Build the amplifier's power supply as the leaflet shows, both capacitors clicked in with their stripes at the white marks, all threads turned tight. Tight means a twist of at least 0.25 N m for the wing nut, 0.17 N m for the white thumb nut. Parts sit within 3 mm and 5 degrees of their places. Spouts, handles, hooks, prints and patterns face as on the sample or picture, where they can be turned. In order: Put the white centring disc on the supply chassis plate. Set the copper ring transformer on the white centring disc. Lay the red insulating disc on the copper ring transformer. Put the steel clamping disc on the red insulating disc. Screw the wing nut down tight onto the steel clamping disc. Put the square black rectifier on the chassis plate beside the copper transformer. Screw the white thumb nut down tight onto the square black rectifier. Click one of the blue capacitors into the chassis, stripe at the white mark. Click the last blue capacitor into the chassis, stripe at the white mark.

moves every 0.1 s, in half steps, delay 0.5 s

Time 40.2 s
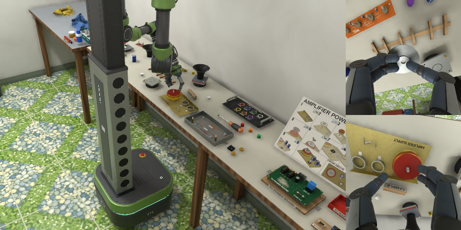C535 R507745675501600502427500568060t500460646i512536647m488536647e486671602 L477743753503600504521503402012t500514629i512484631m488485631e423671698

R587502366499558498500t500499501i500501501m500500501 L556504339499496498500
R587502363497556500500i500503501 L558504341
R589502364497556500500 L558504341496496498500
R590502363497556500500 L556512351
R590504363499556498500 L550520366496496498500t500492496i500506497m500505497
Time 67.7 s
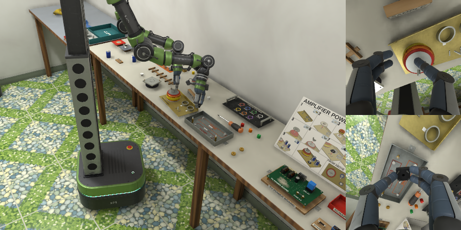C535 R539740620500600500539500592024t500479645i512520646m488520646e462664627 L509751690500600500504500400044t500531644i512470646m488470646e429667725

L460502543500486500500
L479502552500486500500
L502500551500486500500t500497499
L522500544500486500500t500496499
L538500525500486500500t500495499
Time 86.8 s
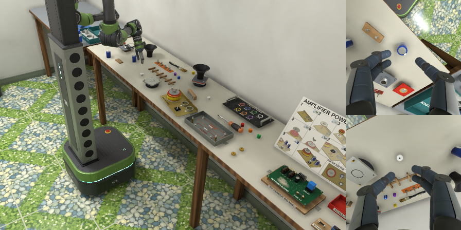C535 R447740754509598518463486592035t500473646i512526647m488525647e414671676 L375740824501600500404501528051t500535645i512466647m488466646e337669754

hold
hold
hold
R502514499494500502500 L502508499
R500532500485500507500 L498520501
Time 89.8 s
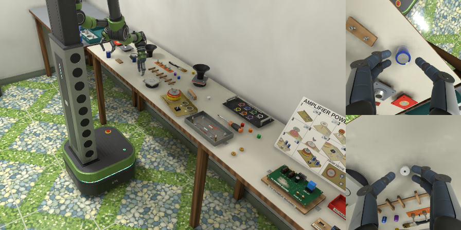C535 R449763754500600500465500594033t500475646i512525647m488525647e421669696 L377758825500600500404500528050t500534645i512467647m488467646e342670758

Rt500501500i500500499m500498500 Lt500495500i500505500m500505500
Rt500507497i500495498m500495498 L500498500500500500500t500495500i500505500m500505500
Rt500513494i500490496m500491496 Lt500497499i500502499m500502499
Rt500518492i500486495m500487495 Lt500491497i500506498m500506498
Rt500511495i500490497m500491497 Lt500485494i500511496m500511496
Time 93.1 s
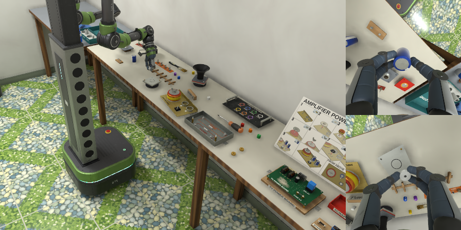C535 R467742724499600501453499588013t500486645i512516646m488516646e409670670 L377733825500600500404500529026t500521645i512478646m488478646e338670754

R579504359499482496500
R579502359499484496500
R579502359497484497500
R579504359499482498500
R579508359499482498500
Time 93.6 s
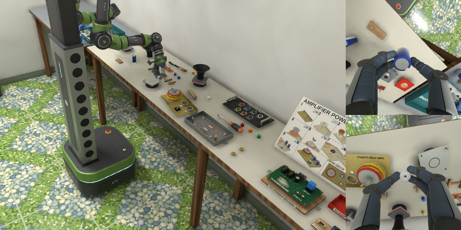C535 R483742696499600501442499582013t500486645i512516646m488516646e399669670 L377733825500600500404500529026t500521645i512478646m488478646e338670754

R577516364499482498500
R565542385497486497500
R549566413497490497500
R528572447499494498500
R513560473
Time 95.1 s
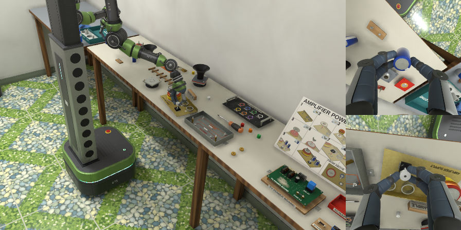C535 R512757647500600500426500568013t500486645i512516646m488516646e420671678 L377733825500600500404500529026t500521645i512478646m488478646e338670754

hold
R496500501 L497500500
hold
Lt500486496i500514496m500514496
Rm500486494
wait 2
R500504500500500503500
R500508500
R500514500
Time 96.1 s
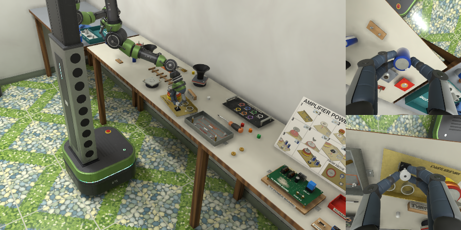C535 R512757647500600500426500568013t500486645i512516646m488516646e420671678 L377733825500600500404500529026t500521645i512478646m488478646e338670754

R499516498
R497518500
R497518500
hold
hold
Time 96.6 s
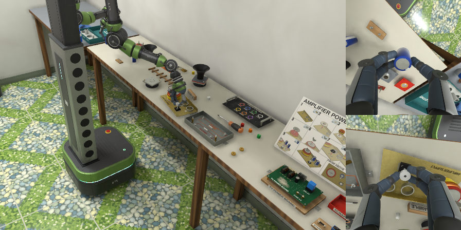C535 R512758648499600500426499568013t500486645i512516646m488515646e421671677 L377733825500600500404500529026t500522645i512479646m488479646e338670754

hold
hold
hold
R496500498500540500500
R496500498500580500500
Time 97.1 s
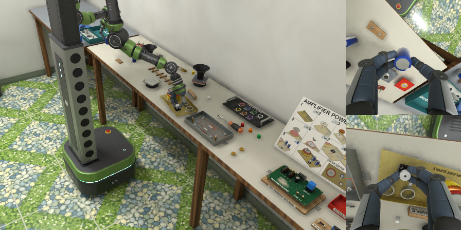C535 R512762648499600500426499568013t500486645i512516646m488515646e422671677 L377733825500600500404500529026t500522645i512479646m488479646e338670754

R496500498500618500500
R496498498498638501500 L497500500
R496498498498650501500
R496498498498654501500
R497498500498656501500
R497498503498656501500
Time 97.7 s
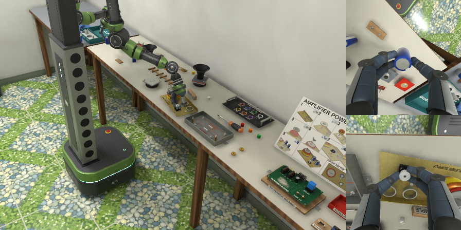C535 R512762648498600501438499578013t500486645i512515646m488515646e424671677 L377733825500600500404500529026t500522645i512479646m488479646e338670754

R497498503498656501500
R498498501501656502500m500488496
R500498503501656502500
R500498503501656502500
R500498503501658502500
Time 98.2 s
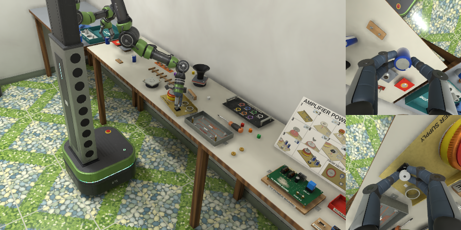C535 R511762647500600502532498595013t500485645i512515646m488515646e440668675 L377733825500600500404500529026t500522645i512479646m488479646e338670754

R501498502503658500500
R503498503502658499500
R504498502502658499500
R504498502502658499500
R504498499503658497500
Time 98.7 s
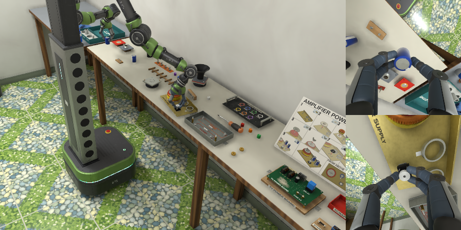C535 R511762648501600501598499518013t500485645i512515646m488515646e456661669 L377733825500600500404500529026t500522645i512479646m488479646e338670754

R504498499502658496500
R504498499502658496500
R506498498500658497500
R505498496500658497500
R503498495500658497500
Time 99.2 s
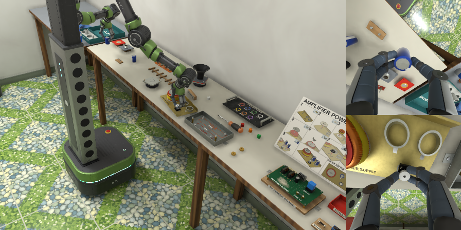C535 R511762649500600499563499422013t500485645i512515646m488515646e453662663 L377733825500600500404500529026t500522645i512479646m488479646e338669754

R502498496499658496500
R502498496499650496500
R500498494499634496500
R500498494499620496500t500514495i500491497m500489496
R500498494499588496500t500506498i500496499m500495498
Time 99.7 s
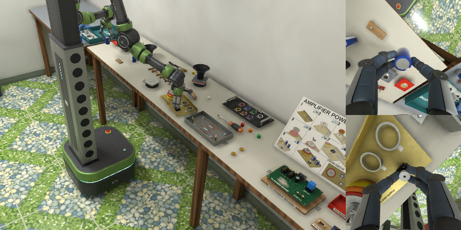C535 R511762649499600498462498408013t500485645i512515646m488515646e436668668 L377733825500600500404499529026t500522645i512479646m488479646e338670754

R500498497498554494500t500499500i500501500m500501500
Rt500498500i500502500m500502500
Rt500497500i500503500m500502500
Rt500497500i500504500m500503500
Rt500493500i500507500m500507500
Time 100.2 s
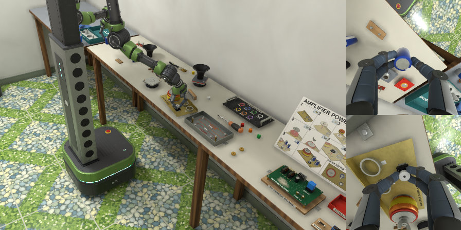C535 R512762648497600500402497481013t500485645i512515646m488515646e423671675 L377733825499600500404499529026t500522645i512479646m488479646e338670754

Ri500505500m500508500
Rm500505500
Rt500498500m500501500
Ri500501500
hold
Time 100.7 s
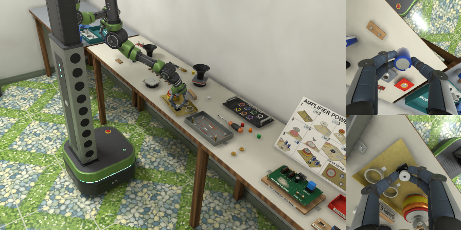C535 R512762648499600499400500504020t500481646i512518646m488518646e421671677 L377733825500600500404500529026t500522645i512479646m488479646e338670754

hold
R497498500501468502500
R497498500501436502500
R497498500503408500500
R498496501503382497500
R498496501503362497500
R501494502503346497500
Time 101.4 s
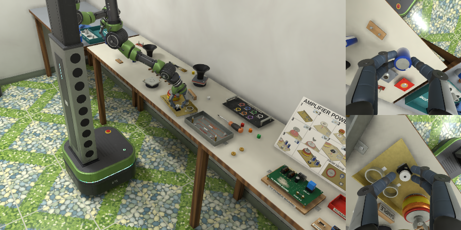C535 R512762648500600499400500504032t500475646i512524646m488524646e421671677 L377733825500600500404500529026t500522645i512479646m488479646e338670754

R500496500503340497500
R500496500503338500500
R497498500503336500500
R497496500501336502500
R496496498501336502500
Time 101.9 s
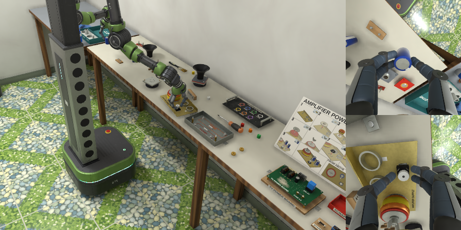C535 R511762648499600499416499446032t500475646i512524646m488524646e426670673 L377733825500600500404500529026t500522645i512479646m488479646e338670754

R494496500500336503500
R494496500500336503500
R494496500500336503500
R497496500500336503500
R497498500498338501500
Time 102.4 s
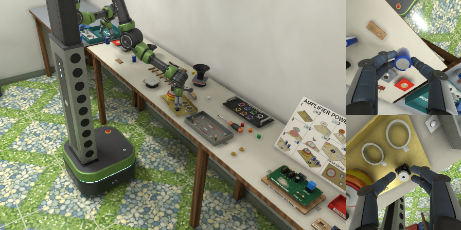C535 R512762648501600500510499401032t500475646i512524646m488524646e444665664 L377733825500600500404499529026t500522645i512479646m488479646e338670754

R499496498498338501500
R497498500500338500500
R496498498498336501500
R497498500498336501500
R497498500497336500500
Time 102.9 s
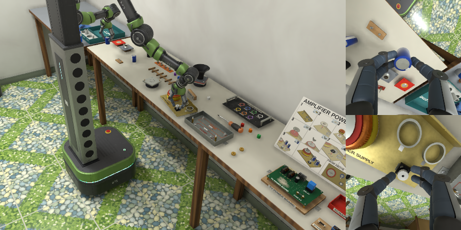C535 R511762648501600500594499466032t500475646i512524646m488524646e458660665 L377733825499600500404499529026t500522645i512479646m488479646e338669754

R497496500497336500500
R497498500499336498500
R497498500499336498500
R499498498499340498500
R499498498499356498500
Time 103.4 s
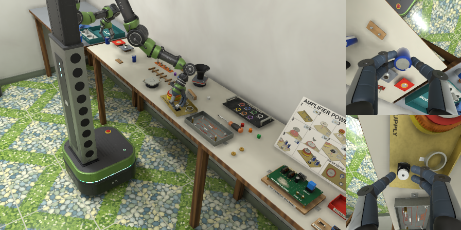C535 R511762648500600501571499570032t500475646i512524646m488524646e449665673 L377733825499600500404499529026t500522645i512479646m488479646e338669754

R500498500499374496500
R500498500502390496500t500501500
R500496497499418496500t500505500i500496500m500496500
R502496496499450496500
Rt500505500i500496500m500496500
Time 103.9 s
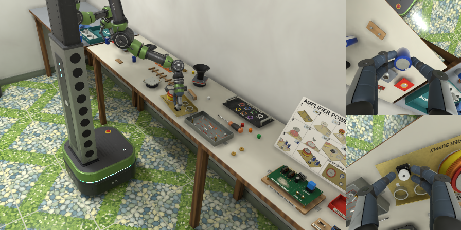C535 R511762648498600501468498595032t500475646i512524646m488524646e429670677 L377733825500600500404499529026t500522645i512479646m488479646e338669754

Rt500505500i500496500m500496500
Rt500505500i500496500m500496500
Rt500505500i500496500m500496500
Rt500505500i500496500m500496500
Rt500501499i500499500m500500501
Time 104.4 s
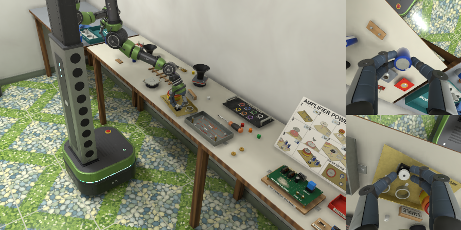C535 R512762648499600500414499550026t500479646i512521646m488521646e420671677 L377733825500600500404500529026t500522645i512479646m488479646e338670754

Rt500507497i500495498m500496498
Rt500513494i500491496m500491496
Rt500516492i500488495m500488495
Rt500516493i500489496
R497498500500518500500
R496498501501548502500t500514494
R497498500500574500500
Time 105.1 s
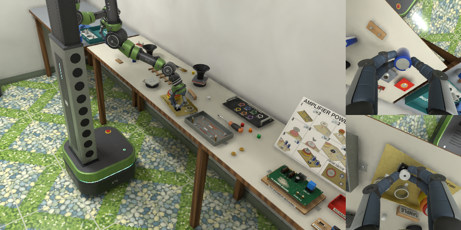C535 R512762648500600500412500548015t500485645i512517646m488516646e420671677 L377733825500600500404500529026t500522645i512479646m488479646e338670754

R497498500500598500500
R497498500499624498500
R497498500497644500500
R497498500497658500500
R497498500497662500500
R498498501498664501500
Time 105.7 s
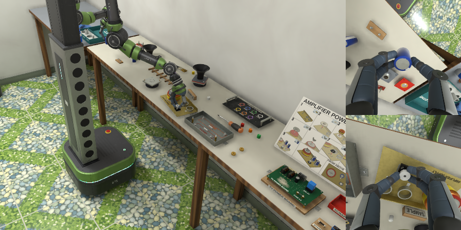C535 R512762648499600501422499563013t500486645i512516646m488516646e422671677 L377733825500600500404499529026t500522645i512479646m488479646e338670754

R498496501498666501500
R500496503500666503500
R501496502500666503500
R501496502500664503500
R501496502500664503500
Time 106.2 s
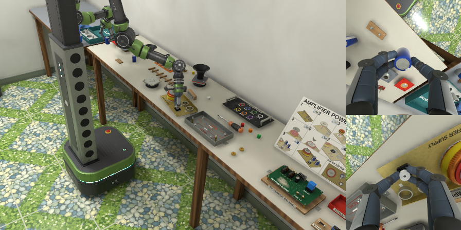C535 R511762647501600501505499600013t500486645i512515646m488515646e435669676 L377733825500600500404500529026t500522645i512479646m488479646e338669754

R503496500501664502500
R503498500501664502500
R503498500503664500500
R504496499503666500500
R503496497502666499500
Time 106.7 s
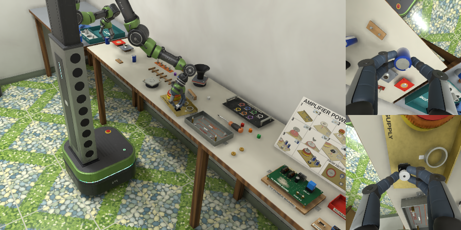C535 R511762648501600500592499538013t500485645i512515645m488515646e453662670 L377733825500600500404500529026t500522645i512479646m488479646e338670754

R503498497502666499500
R503498497502666499500
R503498497502666499500
R502498496502666499500
R502498496500666497500
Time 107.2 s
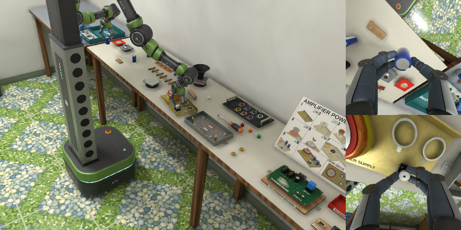C535 R511762649500600499575499434013t500485645i512514645m488515646e456661663 L377733825500600500404500529026t500522645i512479646m488479646e338670754

R499498496500666497500
R499496496499658496500
R499496496499644496500
R497498497499628496500
R497498497499604496500t500510496i500495498m500494498
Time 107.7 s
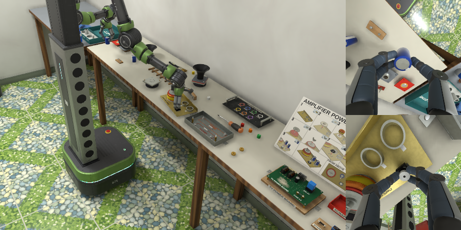C535 R511762649499600499473499404013t500485645i512514645m488515646e439667667 L377733825500600500404500529026t500522645i512479646m488479646e338670754

R499496498499568496500t500502500i500499500m500499500
Rt500499500i500501500m500501500
Rt500498500i500502500m500502500
Rt500497500i500503500m500503500
Rt500493500i500506500m500506500
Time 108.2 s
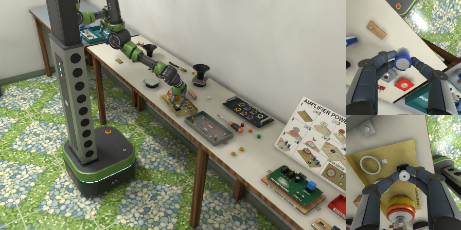C535 R512762648498600500403498474013t500485645i512514645m488515646e424671675 L377733825499600500404499529026t500522645i512479646m488479646e338670754

Ri500507500m500506500
Rt500495500
hold
Ri500501501
hold
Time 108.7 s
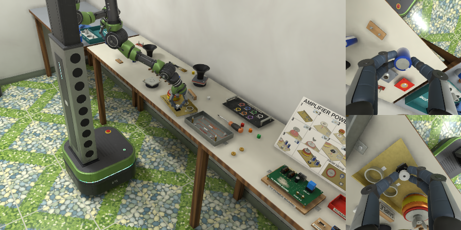C535 R512762648500600500400500504019t500482645i512517646m488518646e421671677 L377733825500600500404500529026t500522645i512479646m488479646e338670754

hold
R497500500500468500500
R497500500500434500500
R499500498502404499500
R500498500502378499500
R501498502502360499500
R501496502502344499500
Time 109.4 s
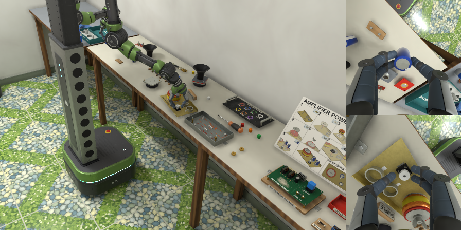C535 R512762648500600500400500504032t500475645i512524647m488524646e420671677 L377733825500600500404500529026t500522645i512479646m488479646e338670754

R500496500502338499500
R500496500503336500500
R497496500503336500500
R497496500503338500500
R494496500501338502500
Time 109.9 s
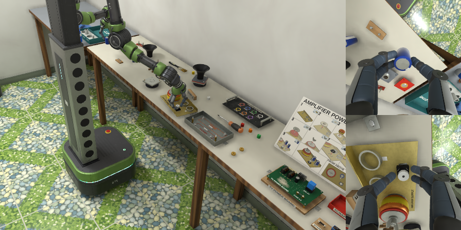C535 R511762648499600499417499445032t500475645i512524647m488524646e427670673 L377733825500600500404500529026t500522645i512479646m488479646e338670754

R494498500500338503500
R494498500500336503500
R496496498500336503500
R497496500500336503500
R497496500500336503500
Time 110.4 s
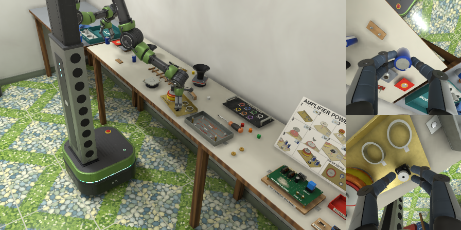C535 R512762648501600499513499401032t500475645i512524647m488524646e445665664 L377733825500600500404499529026t500522645i512479646m488479646e338670754

R497496500498336501500
R497498500498338501500
R496498498498338501500
R497498500498338501500
R497498500500336500500
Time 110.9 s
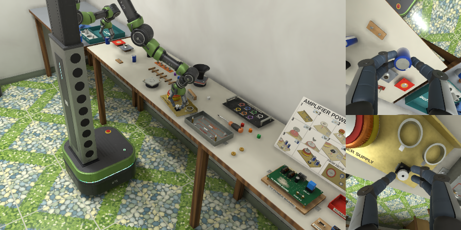C535 R511762648501600500595499468032t500475645i512524647m488524646e458660665 L377733825499600500404499529026t500522645i512479646m488479646e338669754

R497498500499336498500
R499498498499336498500
R499496498499336498500
R500496500499340498500
R500496500499356496500
